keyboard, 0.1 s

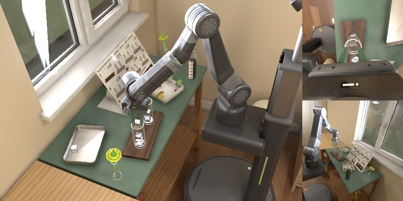R -127 1043 1017, 0 100 0, -97 0 24, 30. Base. Camera 1220, -4 67 74, 100 6 0

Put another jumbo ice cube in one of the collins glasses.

> a1 f2 z13
